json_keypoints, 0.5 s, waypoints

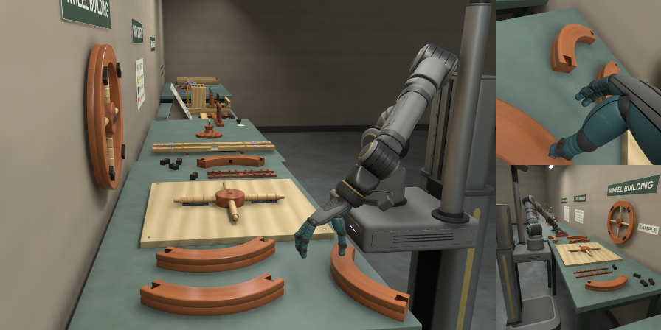R 328 337 56, 1 0 -100, 100 -3 1, 67, tips 13 -1 105, 18 79 105, 4 79 105. Base. Camera 600 1163 463, -13 -96 -26, -99 13 1
{"arm": {"points": [327.2, 337.0, 176.2, 284.6, 338.5, 55.8, 371.7, 336.1, 56.5], "thumb": [12.7, -0.7, 104.9], "index": [18.2, 78.9, 105.4], "middle": [3.6, 79.2, 105.2]}, "base": [0.0, 0.0, 0.000]}

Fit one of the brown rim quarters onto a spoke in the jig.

{"arm": {"points": [286.4, 360.0, 171.4, 242.7, 360.5, 51.5, 329.8, 360.2, 51.4], "thumb": [13.0, -1.1, 104.8], "index": [18.1, 79.1, 105.4], "middle": [3.6, 79.4, 105.2]}, "base": [0.1, 0.1, 0.000]}
